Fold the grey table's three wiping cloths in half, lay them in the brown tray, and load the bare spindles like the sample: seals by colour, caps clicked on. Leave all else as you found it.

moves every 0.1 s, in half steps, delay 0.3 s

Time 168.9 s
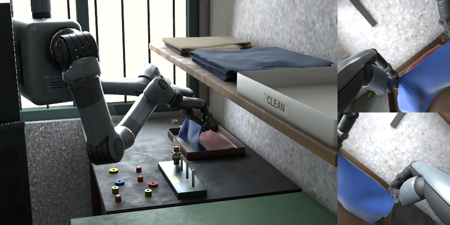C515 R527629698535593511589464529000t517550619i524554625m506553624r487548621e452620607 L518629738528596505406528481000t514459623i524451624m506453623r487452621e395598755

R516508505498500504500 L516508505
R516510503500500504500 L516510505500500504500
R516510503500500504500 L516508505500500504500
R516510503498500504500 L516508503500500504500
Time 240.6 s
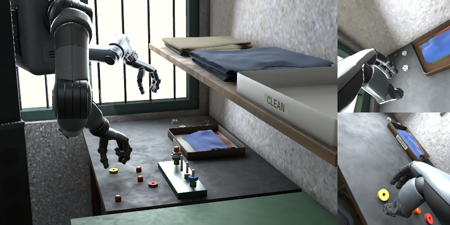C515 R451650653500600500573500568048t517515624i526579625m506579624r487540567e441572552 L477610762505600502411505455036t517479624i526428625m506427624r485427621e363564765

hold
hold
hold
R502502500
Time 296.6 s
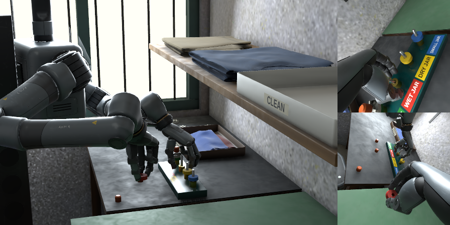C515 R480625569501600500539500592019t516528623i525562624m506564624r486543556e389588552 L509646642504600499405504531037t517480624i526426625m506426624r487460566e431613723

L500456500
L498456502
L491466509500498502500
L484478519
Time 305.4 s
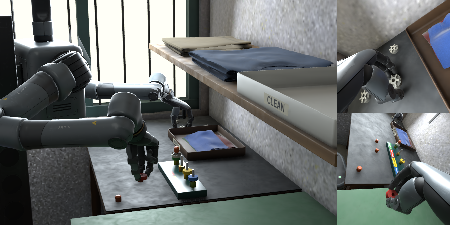C515 R480625569501600500539500592019t516528623i525562625m506565624r486543556e389588552 L511653777501600500410501457036t517480624i526428625m506428624r487460566e398607762

Lt500494500i500505500m500505500
L500502500t500498499i500503500m500501500
Lt501491498i500503499m500502499
L500502500t501482495i500507498m500506497r500500497
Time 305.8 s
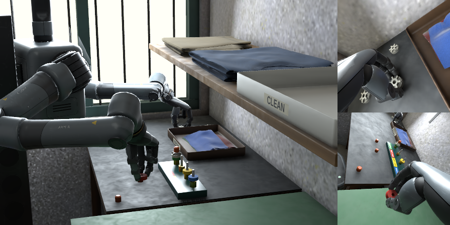C515 R480625568501600500539500592019t516528623i525562625m506565624r486543556e389588552 L511653777501600500410501457029t517478624i525433625m506433625r487460566e398607762

Lt502474493i499511497m500510496
Li499511497m500510496r500500497
Lt503476493i499512496m500511496r500500497
Lr500500497
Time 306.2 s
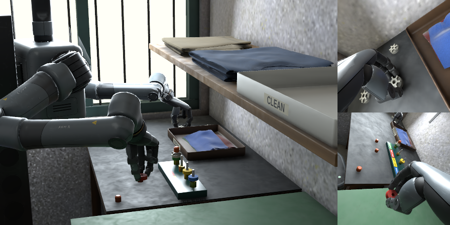C515 R480625569501600500539500592019t516528623i525562625m506565624r486543556e389588552 L511653777501600500410501457026t516476623i525434625m506433624r487460565e398607762

Lr500500497
hold
Rt503519494m500490496 Lr500499497
hold
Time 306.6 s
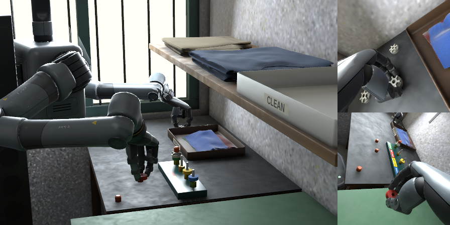C515 R480625568501600500539500592019t516528623i525562625m506565624r486543556e389588552 L511653777501600500410501457025t516475623i525435624m506434624r487460561e398607762

hold
Lr500499498
hold
hold
R503500508e502510502 L500500500
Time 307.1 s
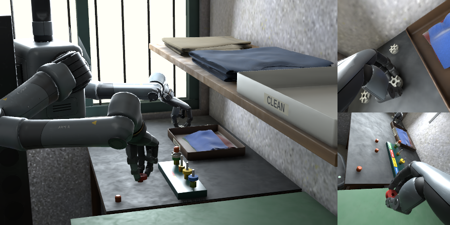C515 R480625568501600500539500592019t517528623i525562625m506564624r486543556e389588552 L511653777501600500410501457024t516475623i525435624m506434624r487459558e398607762

R505502514500502500500e506522506 L500498500
R508502525500504500500e509534511 L500496500
R512502531500504500500e513542513 L502490500
R513504539500504500500e519546514 L502484500
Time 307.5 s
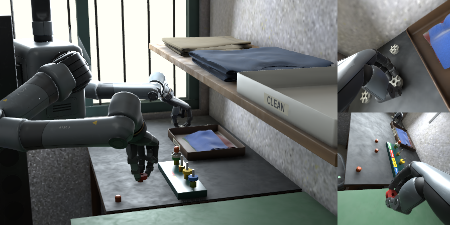C515 R480625570501600500539500592019t517528623i525562625m506564624r486543556e389589552 L511652777501600500410501457023t516474623i525436624m506434624r487458557e398607762

R515504543500506500500e521550516 L500482500m500512495r500499500
R515504545500506500500e523550518 L500482500i499511497m500514494
R515504545502506500500e527550520 L500480502
R515504545502506500500e527546520 L500482502
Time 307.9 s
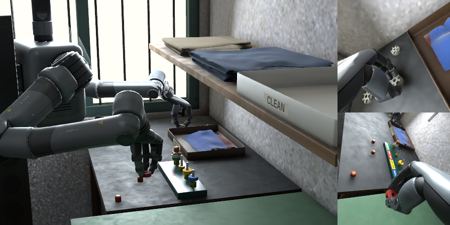C515 R483626577501600500542500591019t517528623i525562625m506564624r486543556e392598555 L511650777501600500410501457021t516472623i525436624m506434625r487458557e398606763

R515504545500504500500e523532512 L500482500
R517504545500504500500e520518504 L500482498
R517504545500506500500e520512500 L498484496
R515504545500506500500 L495486492
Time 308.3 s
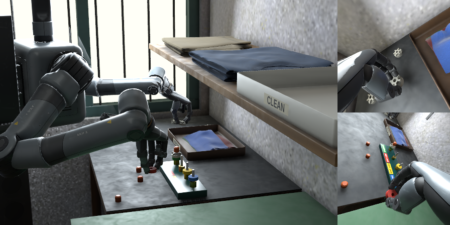C515 R486626587500600500546500589019t517528623i525562625m506564624r486543556e397608559 L511646777501600500410501457021t516472623i525437624m506434624r486457556e398606764

R515504545502506500500 L493488485
R517504545502506500500 L491488481
R515504545500504500500 L492490479
R515504545500504498500 L490490477
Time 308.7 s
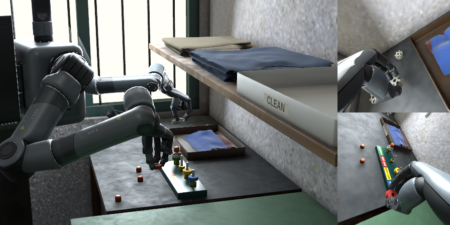C515 R489627597500600500549501587019t517528623i525562625m506564624r486543556e401611559 L510643776501600500410501457021t516472623i525437624m506434624r486457556e397605764

R517504545500506498500 L490490477
R515504545502506500500 L490490479
R515504545502506500500 L490490477
R517504545 L490490475
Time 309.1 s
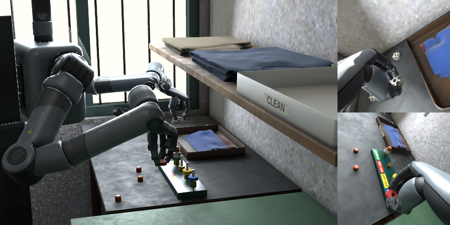C515 R493628606500600500552500585019t517528623i525562625m506564624r486543556e407614558 L508641771501600500410501457021t516472623i525437624m506434624r486457557e396605764

R517504543500504498500 L490490475
R519504542500504498500 L488492471500504502500
R519504542500504500500 L485492467500506502500
R521504542 L483492463500508500500
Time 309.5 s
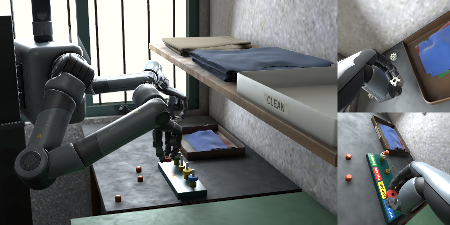C515 R496629616500600500556500583019t517528623i525562625m506564624r486543556e414617558 L506638766501600500410501457021t516472623i525437624m506434624r486457557e394606764

R523504540 L481494458500508500500
R525504538 L479494456500508500500
R523502538 L479494456500508500500
R521502536502500498500 L481494462500508500500
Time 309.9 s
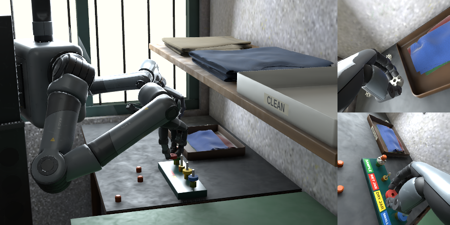C515 R501630626500600499557501582019t517528623i525562625m506564624r486543556e426621559 L502637757501600501407501462021t516472623i525437624m506434624r486457557e391607764

R518502531t501518495i500490497 L485496467500506502500
R512502523 L490496475498506502500
R509502515 L493498481498504500500
R505502508 L495498492
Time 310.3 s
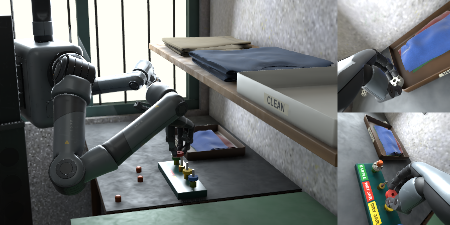C515 R505631633500600500557500582019t517528623i525562625m506564624r486543556e434622561 L498635750501600501406501467021t516472623i525437624m506434624r486457557e389608764

hold
hold
hold
R500500502 Lt504480494i499510497m500514494
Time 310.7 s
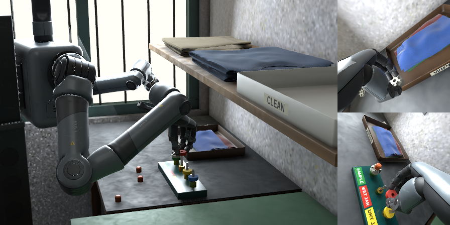C515 R507632636500600500557500582019t516528623i525562625m506564624r486543556e438623562 L497635747501600500405501469021t516472623i525437624m506434624r486457557e388608764

R500500506
R499500512
R499500514
R501502518 Lt501486497i500507498m500510495
R500502520
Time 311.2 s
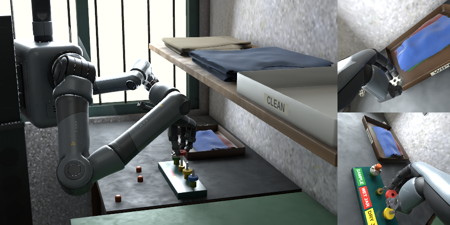C515 R507632638500600500557500582019t516528623i525562624m506564624r486543556e439624563 L497635747501600500405501469021t518473623i525437624m506435624r486457557e388608764

R500502520500500502500
R498502520 Li500506499m500510496
R499506514
R499510508
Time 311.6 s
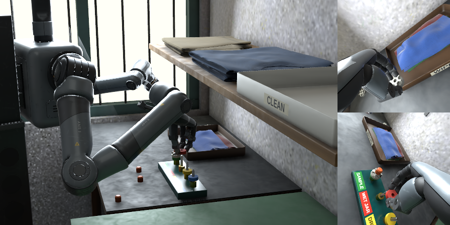C515 R507632642500600500557500582019t516528623i525562624m506564624r486543556e442625564 L497635747501600500405501469021t517474624i525437624m506435624r486457557e388608764

R500510502
R500508500
hold
hold
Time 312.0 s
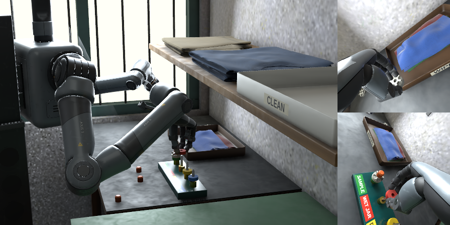C515 R507634644500600500557500582019t516528623i525562624m506564624r486543556e442625565 L497635747501600500405501469021t517473624i525437625m506435624r486457557e388608764

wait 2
R502502500
R502504500500500498500
R502506500
R500506500
R500508500
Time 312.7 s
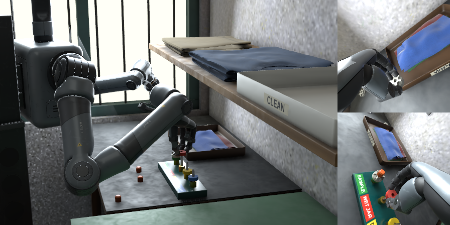C515 R507635644500600500557500582019t516528623i525562624m506564624r486543556e441625565 L497635747501600500405501469021t517473624i525437625m506435624r486457557e388608764

R500510500
R500512500
R500514500
R500500500t503519494i500491497
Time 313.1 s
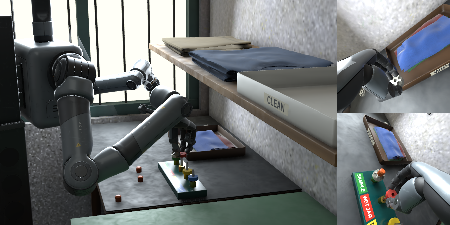C515 R507636644500600500557500582019t516528623i525562624m506564624r486543556e440625565 L497635747501600500405501469021t517473624i525437625m506435624r486457557e388608764

hold
Lt500485496i500506498
hold
hold
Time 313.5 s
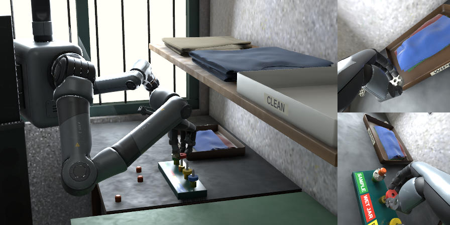C515 R507637644500600500557500582020t517527623i525562625m506564624r486543556e440625565 L497635747501600500405501469021t517473624i525437625m506435624r486457557e388608764

hold
Rt502523492i500489496m500489495
Rt503532487i499484494m500484492
R500502498t504534486i499483494m500483492
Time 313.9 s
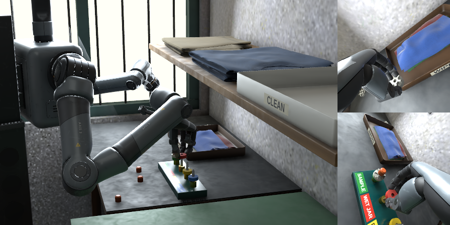C515 R507637644500600500557500582020t517527623i525562625m506565624r486543556e440625565 L497635747501600500405501469021t516473623i525437624m506435624r486457557e388608764

R500504498t504534486i499482494m500482492
R500506500t504534486
R500510500
R500514498
R500518498
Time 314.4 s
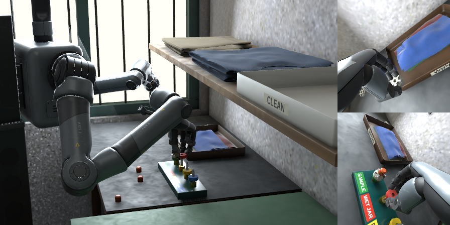C515 R507637644501600500557500582019t517528623i525562625m506564624r486543556e440625565 L497635747501600500405501469021t516473623i525437624m506435624r486457557e388608764

R502520498500500502500
R502520498
R500520498
R500520498
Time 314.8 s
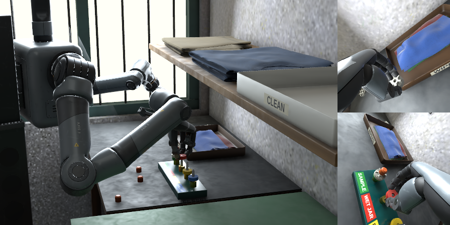C515 R507638644501600500557499582019t517528623i525562625m506564624r486543556e439625565 L497635747501600500405501469021t516473623i525437624m506435624r486457557e388608764

R502520498
R502518498
R500518498 Lt503486496m500511495
R500520498
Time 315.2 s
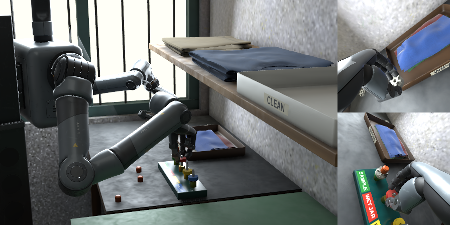C515 R507641644501600501557499582019t517528623i525562625m506564624r486543556e438626565 L497635747501600500405501469021t516473623i525437624m506435624r486457557e388608764

R502522498
R502520498
R500518496
R500516496
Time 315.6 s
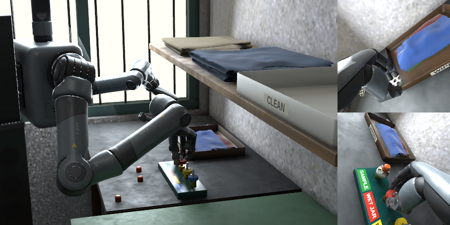C515 R507643644501600501557499582019t517528623i525562625m506564624r486543556e437626565 L497635747501600500405501469021t517474623i525437624m506435624r486457557e388608764

R500514498
R500512498
hold
hold
